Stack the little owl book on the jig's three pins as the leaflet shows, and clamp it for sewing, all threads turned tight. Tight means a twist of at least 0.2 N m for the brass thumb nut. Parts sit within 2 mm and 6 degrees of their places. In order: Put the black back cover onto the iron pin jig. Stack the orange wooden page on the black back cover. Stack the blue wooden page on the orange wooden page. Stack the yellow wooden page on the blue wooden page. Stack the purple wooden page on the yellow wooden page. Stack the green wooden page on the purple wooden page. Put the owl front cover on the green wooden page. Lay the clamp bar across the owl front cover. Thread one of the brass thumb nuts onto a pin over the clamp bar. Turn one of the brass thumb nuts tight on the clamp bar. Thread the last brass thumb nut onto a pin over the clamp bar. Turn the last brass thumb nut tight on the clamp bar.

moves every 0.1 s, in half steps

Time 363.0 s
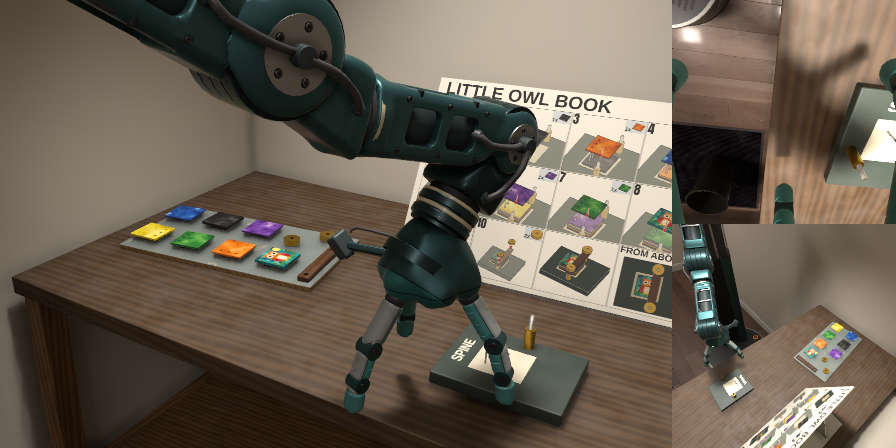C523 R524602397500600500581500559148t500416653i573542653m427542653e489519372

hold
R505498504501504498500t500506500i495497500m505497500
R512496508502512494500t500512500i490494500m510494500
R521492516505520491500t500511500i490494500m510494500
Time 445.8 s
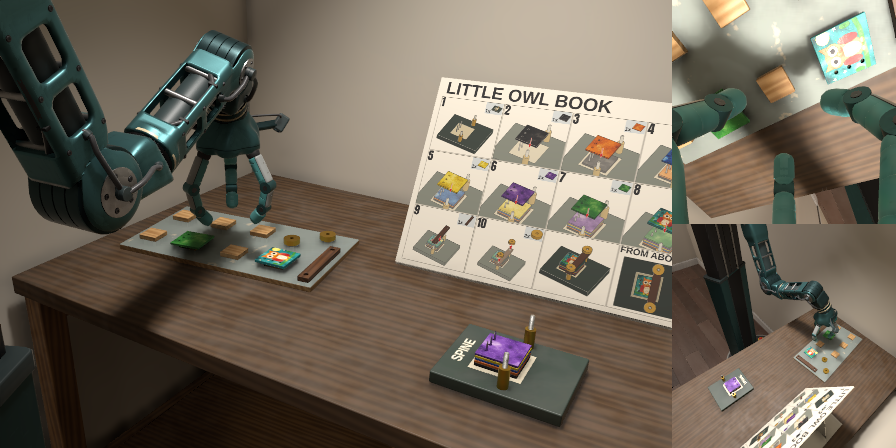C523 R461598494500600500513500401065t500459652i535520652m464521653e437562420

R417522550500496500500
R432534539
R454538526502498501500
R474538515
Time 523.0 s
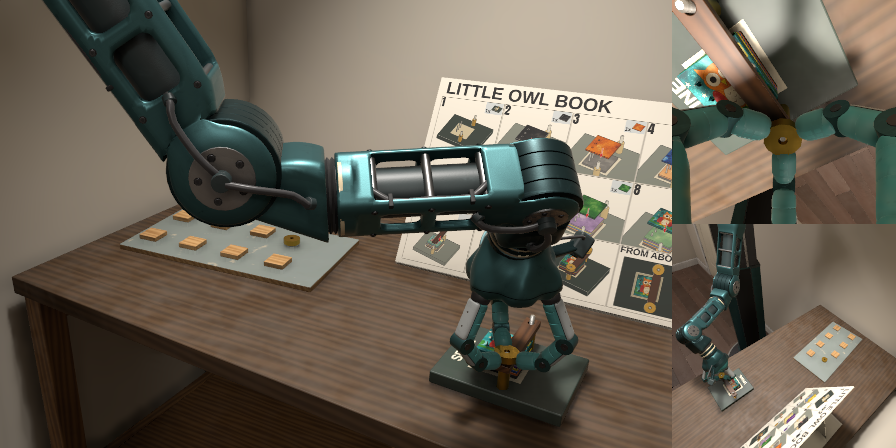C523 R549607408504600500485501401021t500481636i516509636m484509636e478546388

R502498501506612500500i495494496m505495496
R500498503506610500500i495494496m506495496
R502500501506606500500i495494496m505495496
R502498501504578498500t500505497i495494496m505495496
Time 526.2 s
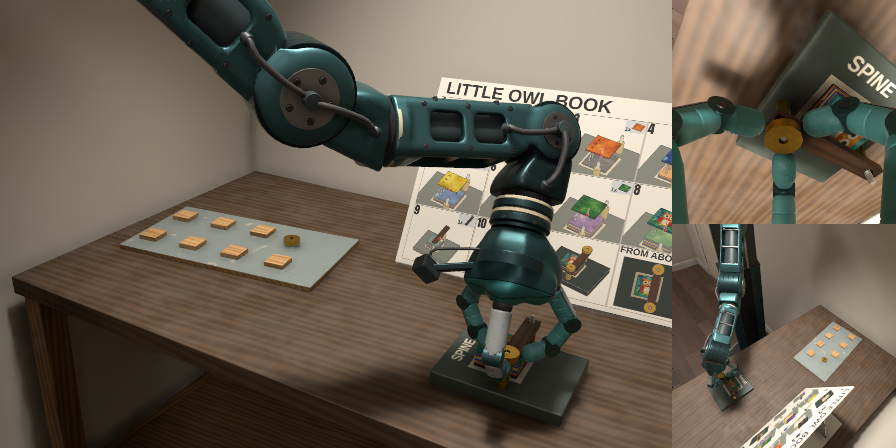C523 R549607409505600502536497593032t500475636i521512636m479512636e493533404

R500500500494390498500
R498500499494392498500
R497500500494392498500
R497500500494392498500
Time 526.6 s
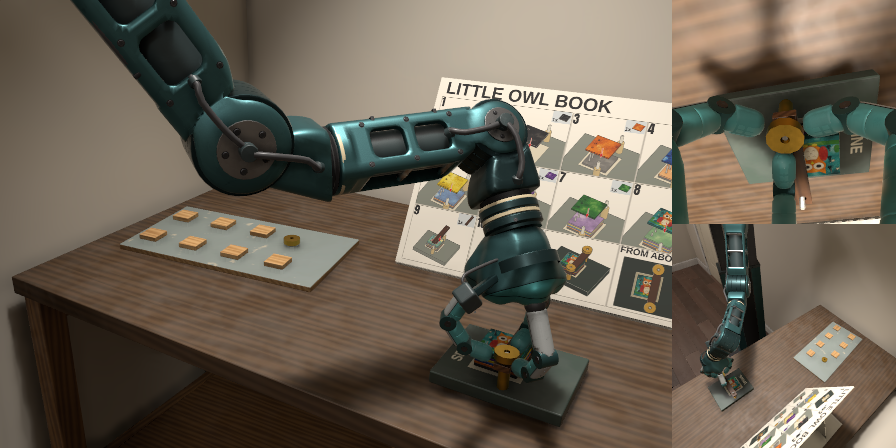C523 R549607409504600502459500591032t500475636i521512636m479512636e479544402

R497502500494390498500
R498502499494390498500
R498500499494390498500
R500500500494392498500
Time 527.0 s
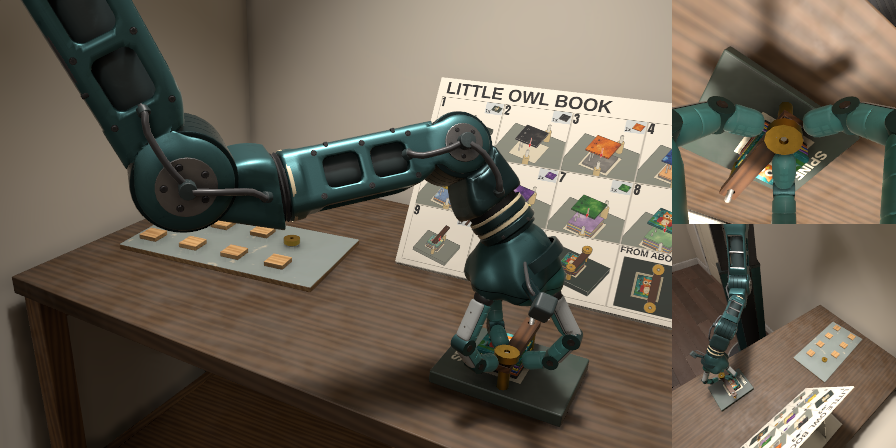C523 R549607409504600500407504536032t500475636i521512636m479512636e468550397

R501500498497418497500
R501500498500460497500
hold
hold
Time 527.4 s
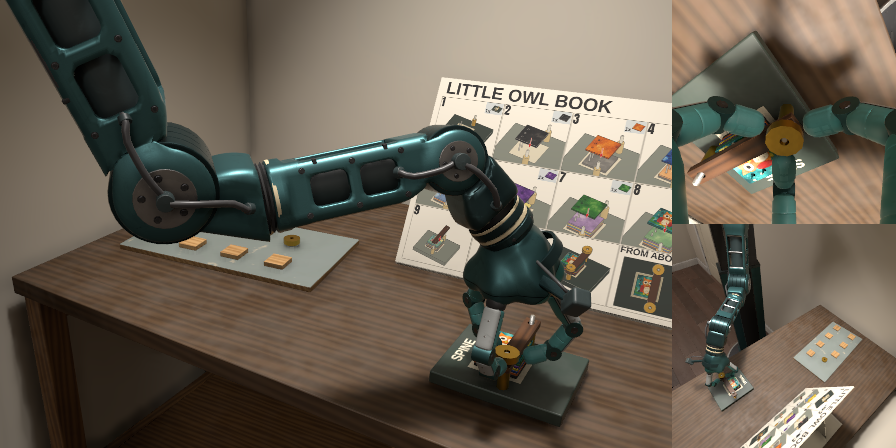C523 R549607409505600501401505509032t500475636i521512636m479512636e464552394

Rt500501500
Rt500505500i496498500m504498500
hold
Rt500504500i496498500
Rt500503500i496498500m504498500
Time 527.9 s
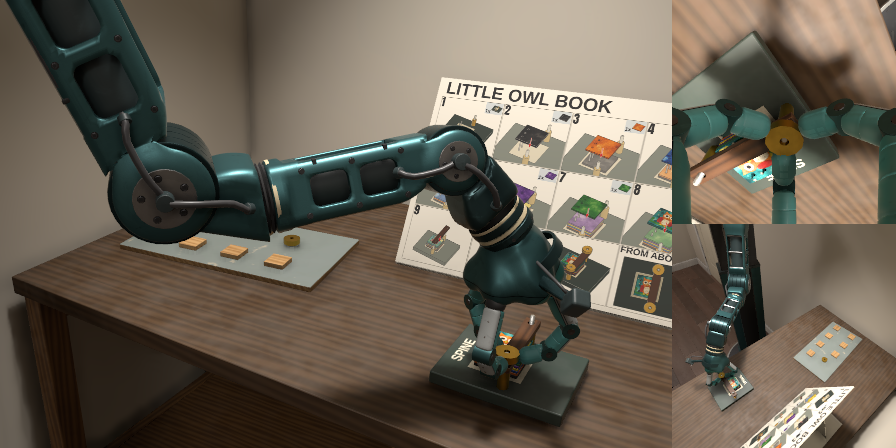C523 R549607409505600501401505509023t500480636i517510637m483510637e464552394

Rt500499500i499500500m501500500
Rt500506496i490494493m510494493
Rt500513491i482489485m518490485
Rt500517488i477487480m522487480
Rt500515489
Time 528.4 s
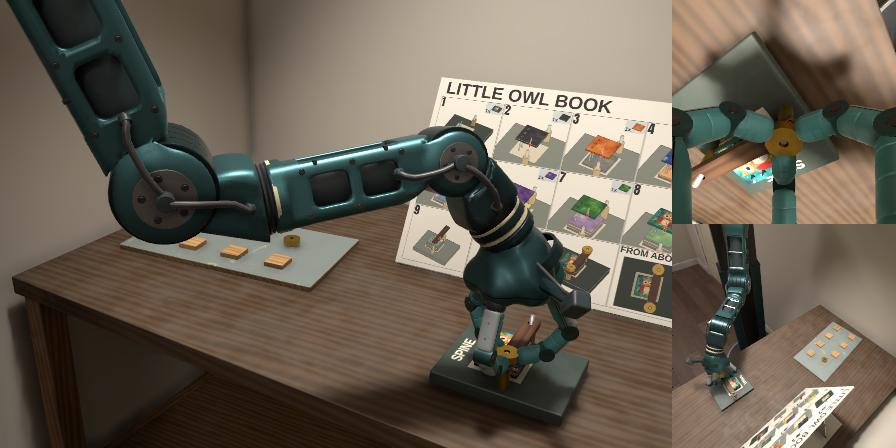C523 R549608408505600501401505509019t500483635i515509635m484509635e464552394

Ri479488483m521488482
R500496503500510500500t500514490
R500496503502526501500
R499498502502550501500
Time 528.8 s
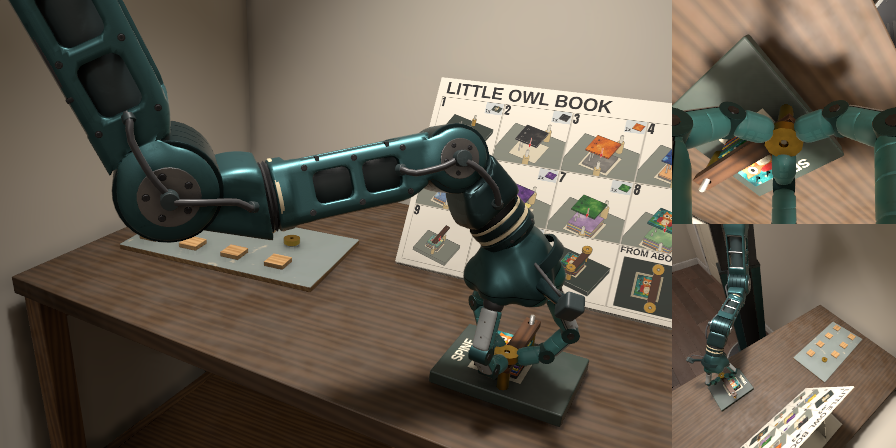C523 R549608408505600501402504521019t500483635i515509635m484509635e465551394

R499498502504576501500
R500498503504592501500
R500498503504598501500
R500496503503598500500
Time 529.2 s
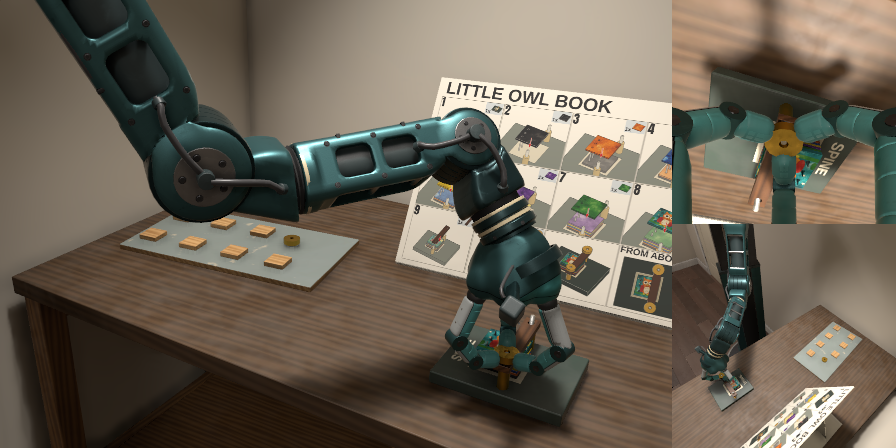C523 R549608408505600502434502575019t500483634i515509635m484509635e471549398

R502496501504600501500
R502496501504600501500
R502496501504600501500
R503496503503598503500
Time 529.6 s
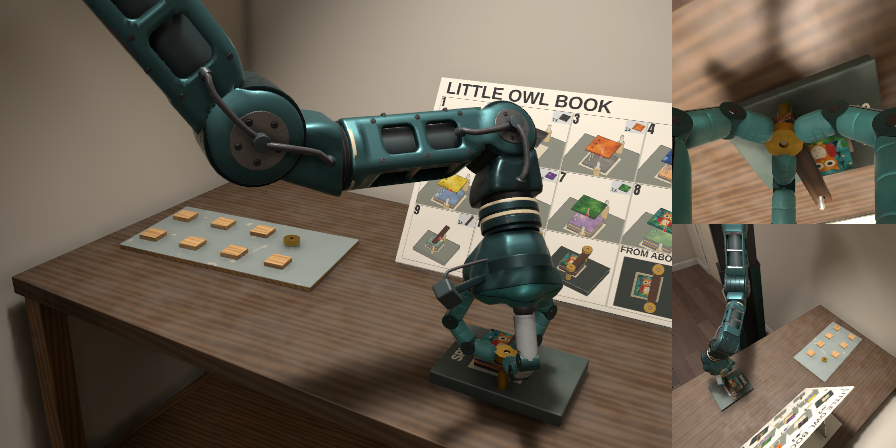C523 R549608409506600501498499600019t500483634i515509635m484509635e482542403

R503496503506598502500
R503496503506598502500
R504496501504598501500
R503496500504600501500
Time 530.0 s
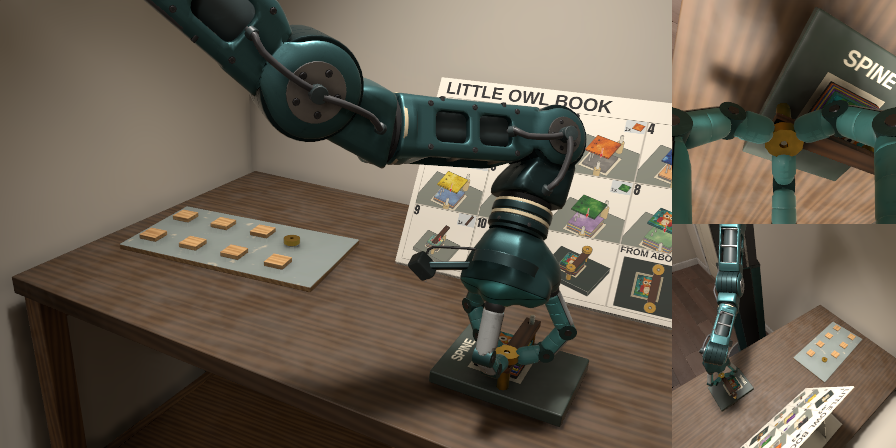C523 R549608409506600501563496578019t500483634i515509635m484509635e495531404

R503496500504600501500
R503496500506598502500t500513492i480489483m522487481
R503496500506598502500
R503496500507598501500
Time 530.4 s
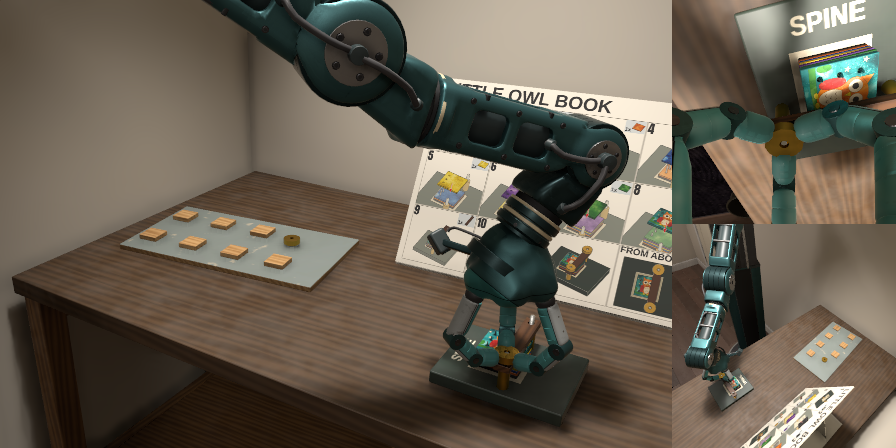C523 R549608409505600500598495519019t500483634i515509635m484509635e503523401

R503496500507598501500
R503496497507598501500
R503496497507600501500i479489482
R501496498506600500500
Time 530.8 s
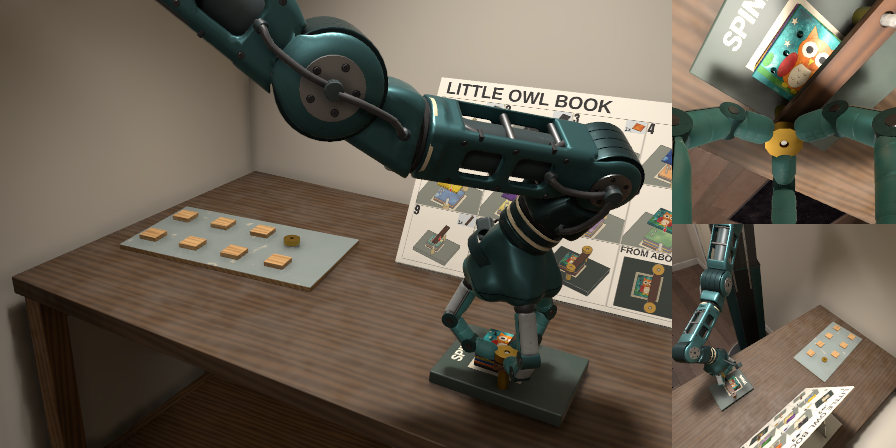C523 R549608409505600500587496452019t500483634i515509635m484509635e500528394

R501496498506598500500
R500496497507598501500
R498496499507600501500
R499498502506600500500t500516489i480490483m520488482
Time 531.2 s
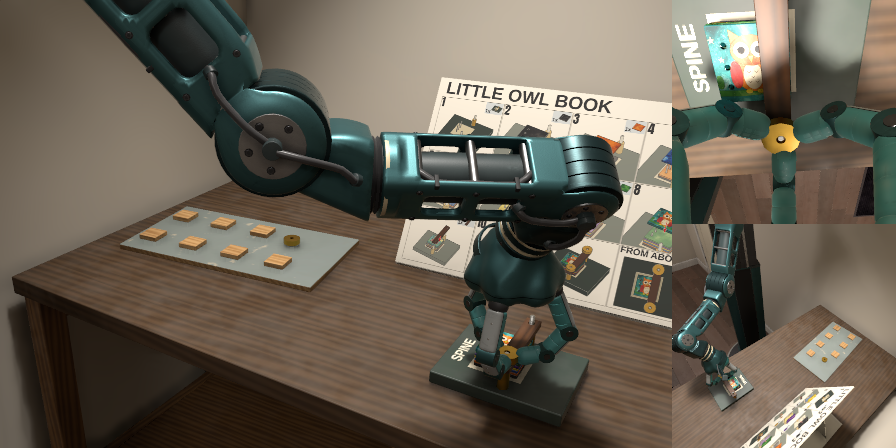C523 R549607408504600501536499407018t500480636i514508635m486508634e489539389

R499498504506598500500
R500500503500484500500
Rm519488483
Ri478488481m518488484
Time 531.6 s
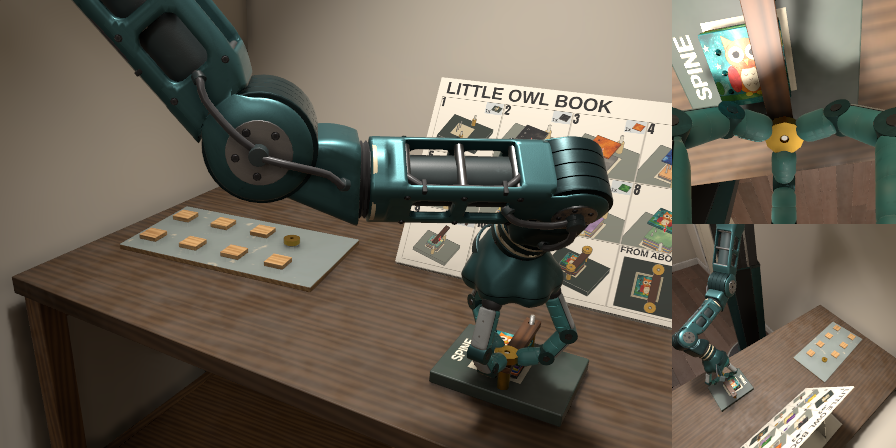C523 R549608408504600501534499406019t500482635i516509635m486508634e487540389

hold
hold
R502500501498514499500
R502500501500530500500
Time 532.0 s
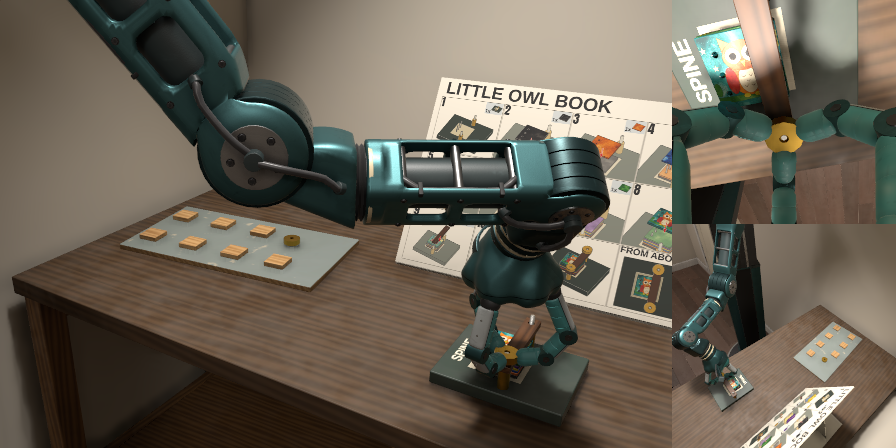C523 R549607408505600501527499404019t500482635i516509635m486508634e486541389

R503500500502536501500
R503500500502536501500
R503500500500538500500m518488485
R503500500500538500500
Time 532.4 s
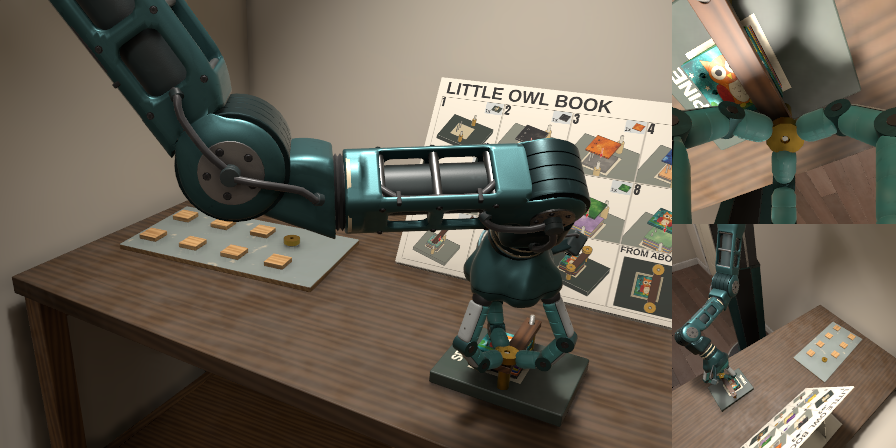C523 R549607409504600501501501400019t500482635i516509635m486508634e481544388

R504500498500540500500
R503500497502538501500
R498500499502524501500i480488482m520487483
hold
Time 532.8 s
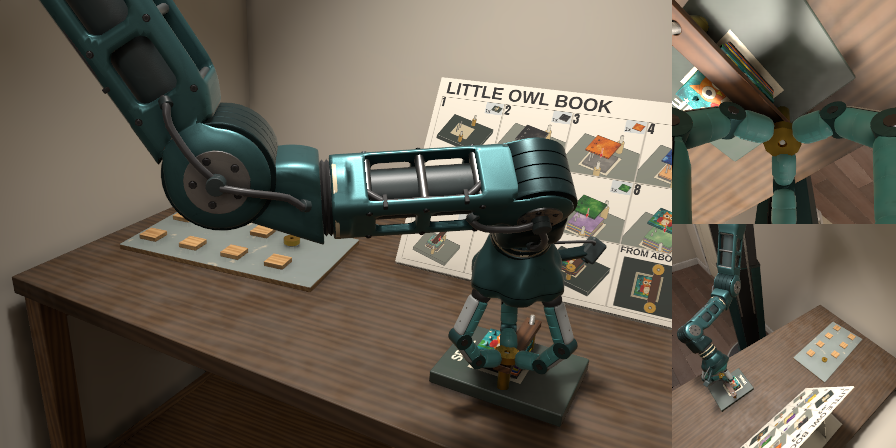C523 R550607409503600501481501402018t500483634i514508634m483510635e478546388

Ri481489484m521486483
Rm521486483
Rt500511493i485491489m517489488
Rt500504498i494497497m507496497
Rt500499500i500500499m501500500
Ri501500499m500500499
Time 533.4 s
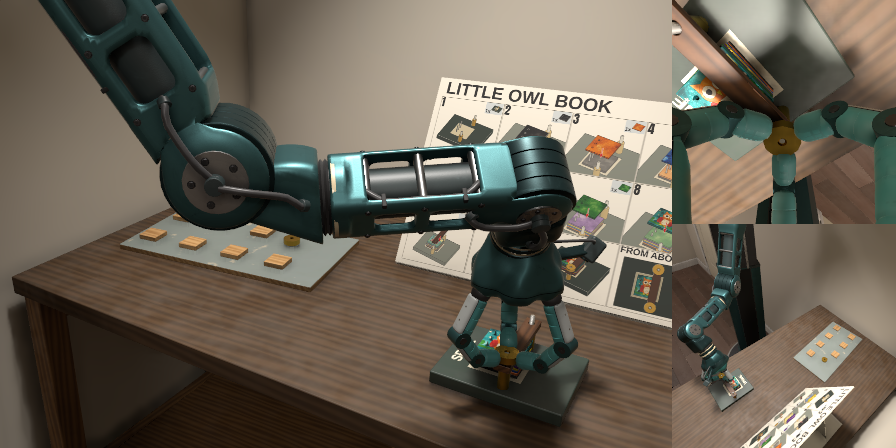C523 R549607408504600501481501402022t500481636i516509636m482510636e478546388

Rt500499499i501500499m499500500
Rt500498499i501500499m499501500
Rt500496499i504502499m496502500
Rt500495501i505503501m496503501
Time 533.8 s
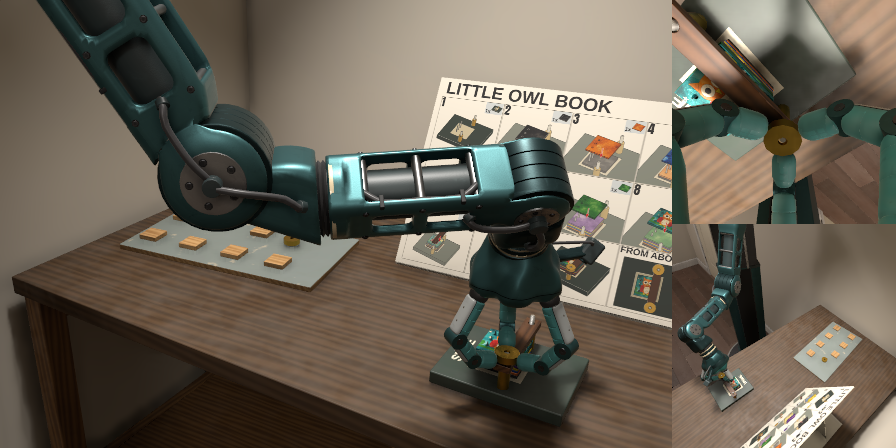C523 R549608408503600501480501402028t500477635i519511635m480512635e478546388

Ri506503501m497502501
Ri503502501
Ri501500501
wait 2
R502492501500498497500
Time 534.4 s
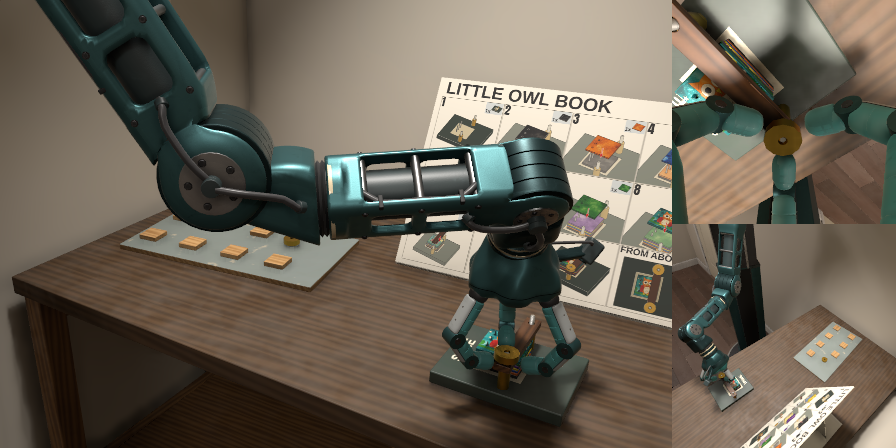C523 R549607408504600501480501402034t500474636i522513636m478513636e477546388

R503486503500494497500
R502488501498480499500
R502494501497460500500
R500500500496430499500
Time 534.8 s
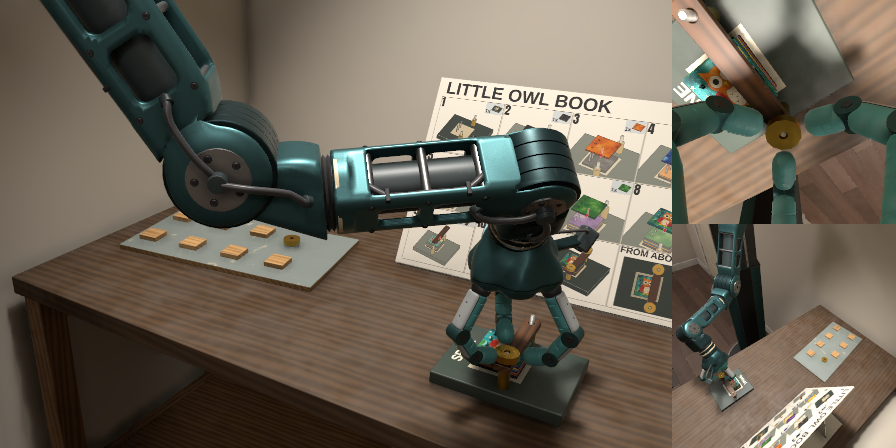C523 R549605409505600500495500400034t500474636i522513637m478513636e480545388

R501500498496404499500
R500500500494392500500
R502498501494388500500
R500500503494388500500
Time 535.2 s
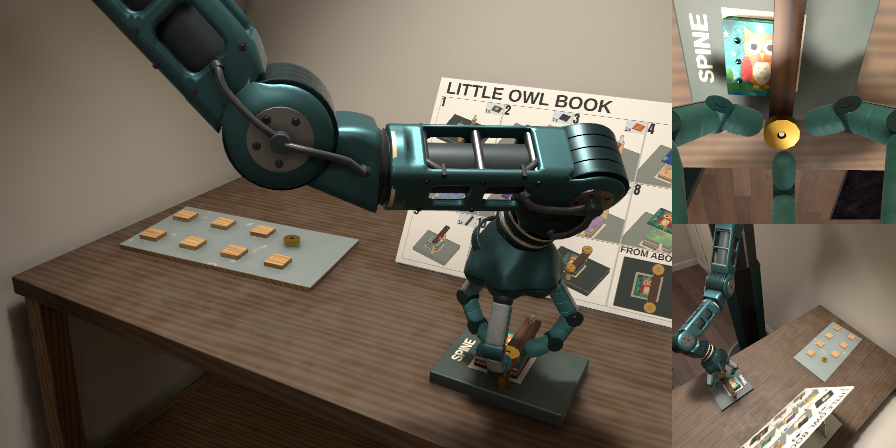C523 R549606409506600500555497416034t500474636i522513637m478513636e492536390

R502498501494388500500
R499498502493388499500
R500498500494388498500
R499500502493388499500
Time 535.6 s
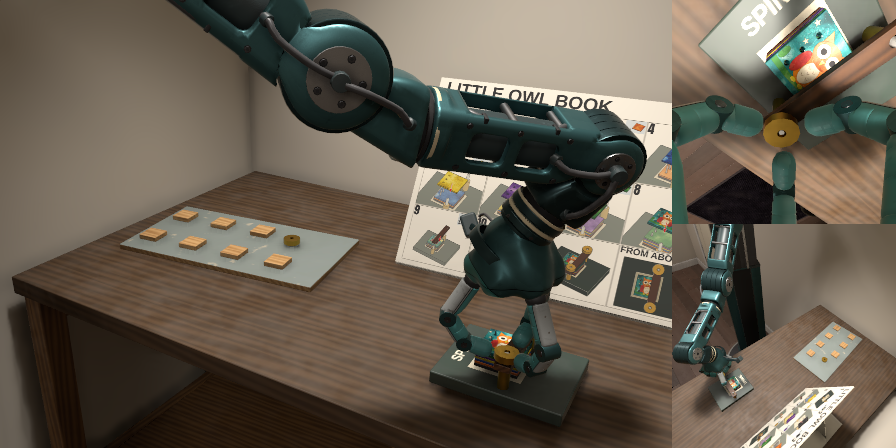C523 R549606409506600501598494482034t500474636i522513637m478513636e501526397

R499500502493388499500
R500500503493388499500
R499500502493390499500
R502500501494388498500
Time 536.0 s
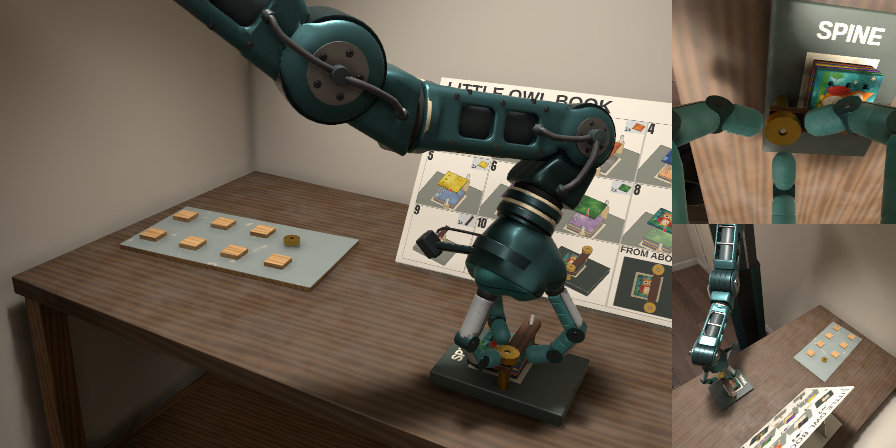C523 R549605409506600502575495566034t500474636i522513637m478513636e498528403

R499502502494388498500
R499500502493388499500
R497500500493388499500
R498500499494388498500
